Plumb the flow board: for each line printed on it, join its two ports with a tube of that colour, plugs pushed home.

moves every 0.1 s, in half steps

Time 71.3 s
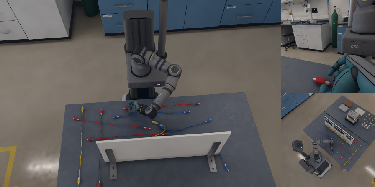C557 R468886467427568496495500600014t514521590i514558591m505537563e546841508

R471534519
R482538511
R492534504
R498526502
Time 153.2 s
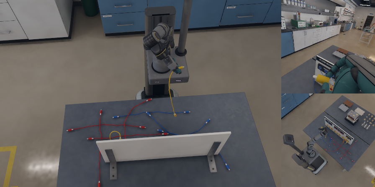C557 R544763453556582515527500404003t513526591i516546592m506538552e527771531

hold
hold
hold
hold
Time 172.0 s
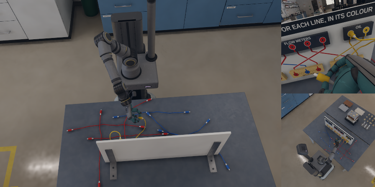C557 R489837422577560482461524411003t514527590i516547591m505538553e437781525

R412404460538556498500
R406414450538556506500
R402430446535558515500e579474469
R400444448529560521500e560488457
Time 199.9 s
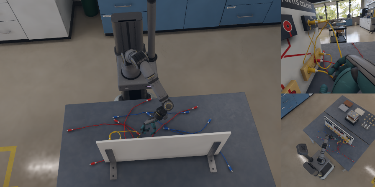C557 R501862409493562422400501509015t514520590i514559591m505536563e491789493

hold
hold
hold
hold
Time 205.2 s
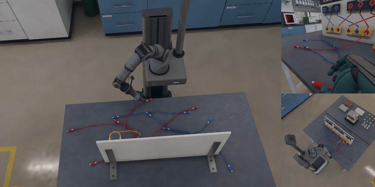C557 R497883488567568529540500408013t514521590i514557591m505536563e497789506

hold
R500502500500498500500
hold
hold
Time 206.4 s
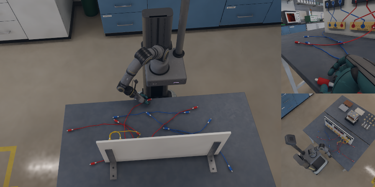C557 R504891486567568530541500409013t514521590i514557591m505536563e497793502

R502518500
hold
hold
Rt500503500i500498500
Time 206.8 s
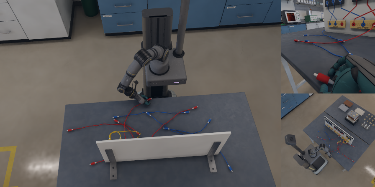C557 R504893486567568530541500409013t514521590i514557591m505536562e496794502

R500500500t500505500i500495500
hold
Ri500495500
Ri500495500
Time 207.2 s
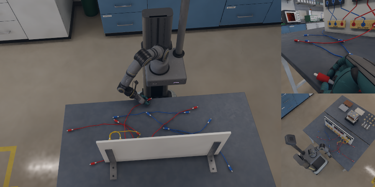C557 R504893486567568530541500409006t514526591i515553591m505536562e496794502

Rt500499500i500495500
Rt500496500i501495500
Rt500501499i500498499
Rt501509497i501493496m500500498
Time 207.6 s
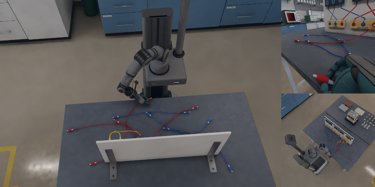C557 R504893486567568530541500409006t514524591i515549592m505536562e496794502

Rt502515493i503488492m500500497
R500498500t502516493i503487492
R500486498t502515492i503487492m500500497
R500468498
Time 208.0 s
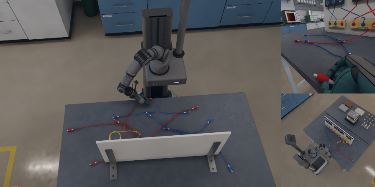C557 R504893486567568530541500409002t515527590i515548591m505537559e496794502

R500444498m500500497
R500430500t502515493i503486492
R500442500m500500497
R500464500500500500500
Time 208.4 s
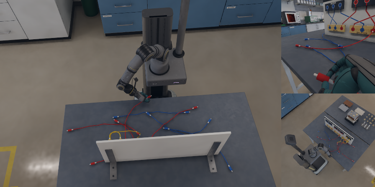C557 R504884486567568530541500409002t515528590i515548591m505537556e500788506

hold
Rt502515492m500501498
hold
hold
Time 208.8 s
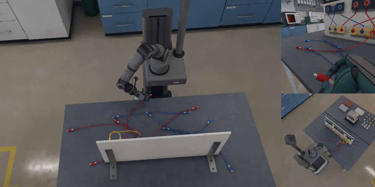C557 R504882486567568530541500409002t515528590i515548591m505537553e501786507

R498474496498510502500
R496444490494522502500
R493412474490538504500
R488396454484546505500
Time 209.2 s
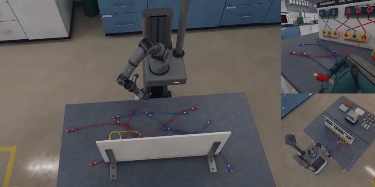C557 R503873484568571519529498404002t515528590i515548591m505538553e503781513

R483394429482552505500
R478402407482552505500
R475414391482552503500
R475426379484550501500
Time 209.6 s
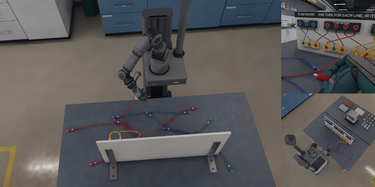C557 R500858469568573493502489401002t515528590i515548591m505538553e511773525

R475436371486548501500
R476444367488548501500
R476450363490548498500
R478454363490548498500
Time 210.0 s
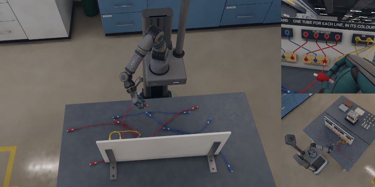C557 R496849447563572471476483404002t515528590i515548591m505538553e514772527

R480458361492550498500
R484460359494552496500
R490460360496558496500
R496460362500564494500
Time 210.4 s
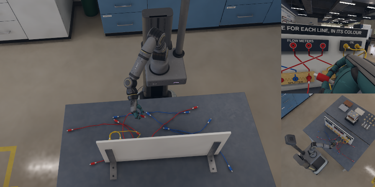C557 R492842425554570452450481416002t515528590i515548591m505538553e516773523

R507458378504570494500
R516460397508572492500
R527464425512574492500
R536470446518572491500
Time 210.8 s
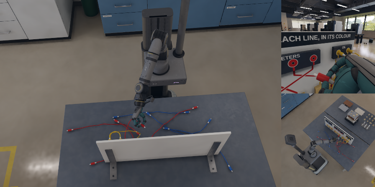C557 R494836408535570437421486440002t515528590i515548591m505538553e521774520

R547474466522570491500
R549478478524570491500
R549484480526568493500
R545490478526566495500
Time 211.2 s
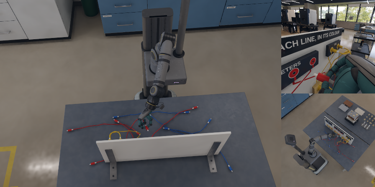C557 R500833404515576437404497473002t515528590i515548591m505538553e532776517

R539502470526556497500
R533510465524544497500
R524520457518528497500
R516522453
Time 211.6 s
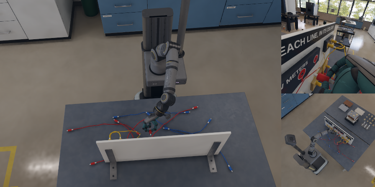C557 R505834399502583445400500496002t515528590i515548591m505538553e538784506

R508520464
hold
hold
hold
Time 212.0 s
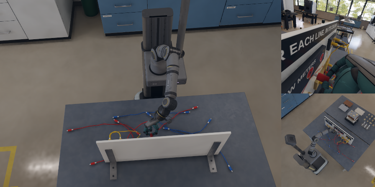C557 R506836395502584446400500497002t515528590i515548591m505538553e539788501

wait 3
R498498500
hold
hold
R498498494
R498500490
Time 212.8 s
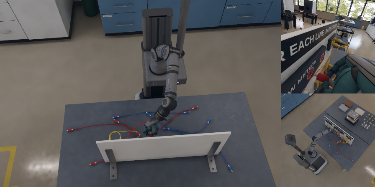C557 R506836395502584446400500497002t515528590i515548591m505538553e538788501

R499500486
R499500486
R499500488498502500500
R502498490498504500500
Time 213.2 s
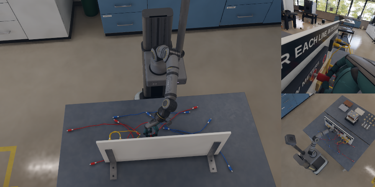C557 R506837393502584446400500498002t514528590i515548591m505538553e538790499

R500498492
hold
R500500494
hold
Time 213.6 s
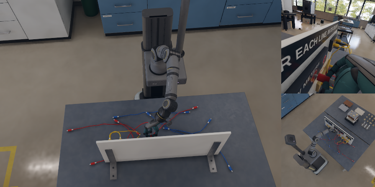C557 R506836392501583445400500499002t513528590i515548591m505538553e538791498

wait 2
R502500492498504500500t505522487i505480485
R504502490494508500500t506528479i507475477
R505502486492512500500t506528478
R507500484492514500500t507529478i507474476
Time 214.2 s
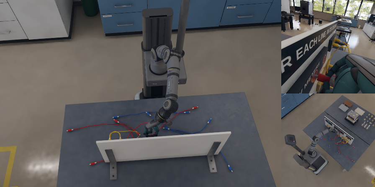C557 R506836392499582443400500502002t512528590i515548591m505538553e539792498

R507500484492514500500
R507500482492512500500
R507500484494508500500
hold
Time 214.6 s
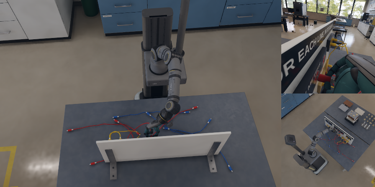C557 R506836391494580440400500510001t511529590i515549591m505538553e540795496

R505500486498502500500
hold
hold
hold
R503498484498500500500
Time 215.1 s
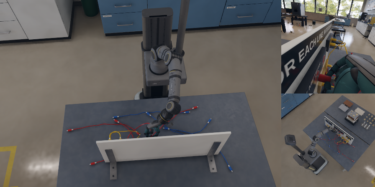C557 R506836391493580440401500511001t511530590i515549591m505538553e541795496

R503498482496504500500
R503498480496508500500
R505500478498508500500
R507500476500506500500
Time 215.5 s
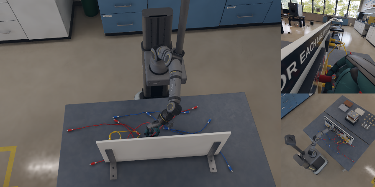C557 R506836390491579439401500515000t509530589i515549591m505538553e541797494

R509502476
hold
R507500484
hold
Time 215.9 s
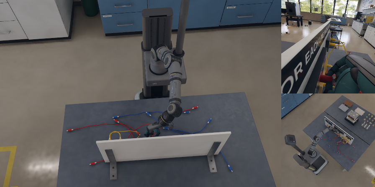C557 R506836389490579440401500517000t508531589i515549591m505538553e540799493

hold
hold
hold
R498498496498484500500
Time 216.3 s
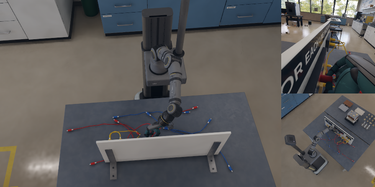C557 R506836389490579440401500517000t508531588i515549591m505538553e540799493

R492498504498474500500t509521486i506477483
R492498506500474500500t503508496i502491496
R492498506t499500500i500500501
Rt499500499i499501500
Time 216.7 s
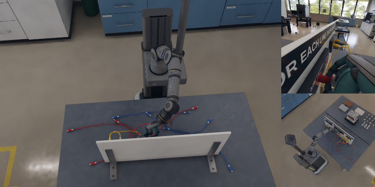C557 R506836390497579438400500505003t508528590i516549592m505538553e540793497

Rt499500499i499502500
R498500502500498500500t500500498i500502499
Rt501496499i500505499m500500501
Rt503491501i499509499m500499505
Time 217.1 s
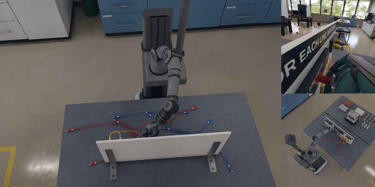C557 R506836390497579438400500504007t509525589i515553591m505537554e540793498

Rt505490502i499507500m500499506
Rt505495501m500499506
R498498502t503500500m500500505
R499488512
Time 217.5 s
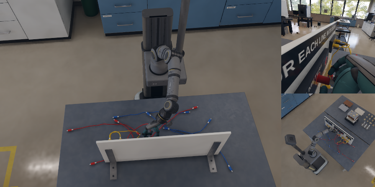C557 R506836390498579438400500504016t514519590i514559591m505536561e540792498

R497474524m500500503
R496450544
R494436556
R494446548
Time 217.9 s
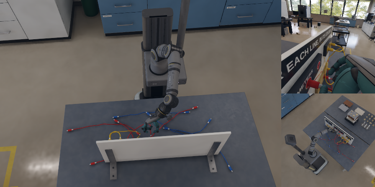C557 R505829397498578438400500504015t514520590i514559591m505536563e540787503

hold
hold
R498496502
hold
hold
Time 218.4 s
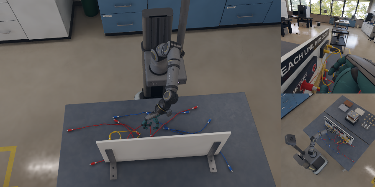C557 R505826399498579438400500504015t514520590i514559591m505536563e540784507

hold
R501494526502494500500
R502490550506486500500
R511486568510468498500
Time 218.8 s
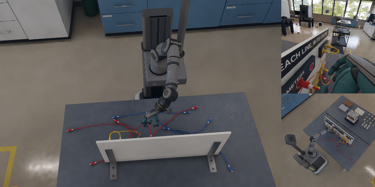C557 R505825404500580439400500500015t514520590i514559591m505536563e539781510

R521490569512450495500
R537498559512436493500t500503500i500497500m500500499
R552506546512430492500t501500500i500500501
R568512535512426490500t501503499i501497499
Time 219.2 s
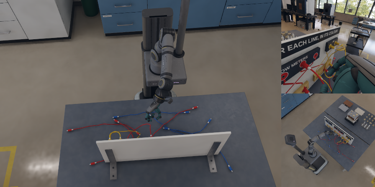C557 R512825413522583449406505467013t514521590i514558592m505536562e532773524

R579520529509426488500t500499500i500499500
R589526526505424486500t500500501i500501500
R597536530503426484500t500499501m500500501
R604544540501426484500i500501500
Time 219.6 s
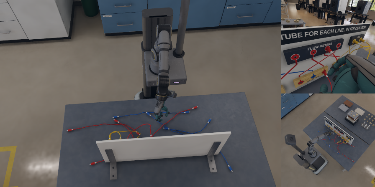C557 R527830418546582466427513433013t514521591i514558591m505536562e527771529

R608554551499426482500
R607560566497428482500
R603564576495432482500
R598566584493436482500
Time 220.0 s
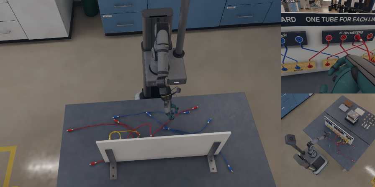C557 R545840429563577486459517410013t514521591i514558591m505536563e525770532

R592568592491438482500
R586572596491442484500
R580574601489442484500
R576576601489442486500
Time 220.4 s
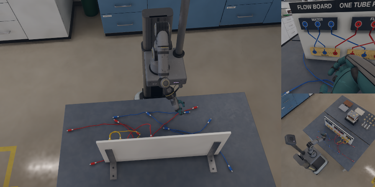C557 R559851445570571505491515402013t514521591i514558591m505536563e525770533

R572580601487442487500
R566586599486440489500
R562594597486442489500
R556602590484454493500
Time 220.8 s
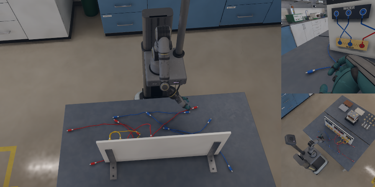C557 R570865462570567522523508403013t514521591i514558591m505536563e526771527

R547608578484470495500
R535608559486484499500
R520598539
R509568522
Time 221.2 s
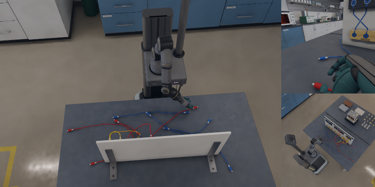C557 R576881471569568524532501405013t514521591i514558591m505536563e529777513

hold
hold
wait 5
R500500498
hold
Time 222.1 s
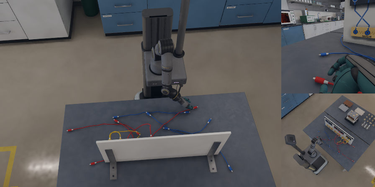C557 R576884472569568524533500405013t514521591i514558591m505536563e530780509

hold
hold
R512506495
R524514491
R535520486498500500500
